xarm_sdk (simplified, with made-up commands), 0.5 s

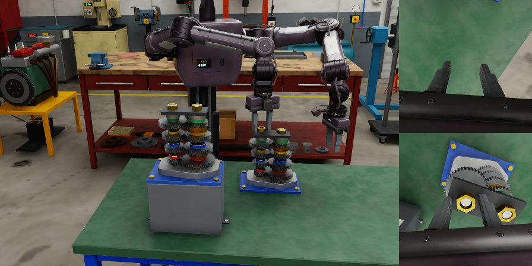R 493 108 227, 0 0 -100, -12 99 0, 42. L 526 378 141, 0 -1 -100, -100 -1 0, 46. Base. Camera 1747 -346 719, -92 16 -36, 18 98 -2
right.set_servo_cartesian([492.8, 108.0, 226.6, -179.9, 0.0, -173.2])
right.set_gripper_position(325)
left.set_servo_cartesian([526.2, 377.7, 141.0, 180.0, -0.3, -89.3])
left.set_gripper_position(353)
base.move(0.0, 0.0, 0.0)

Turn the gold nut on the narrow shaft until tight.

right.set_servo_cartesian([491.9, 108.3, 228.2, -179.9, -0.2, -108.0])
left.set_servo_cartesian([526.2, 377.6, 141.0, 180.0, -0.3, -89.2])
base.move(0.0, 0.1, 0.0)
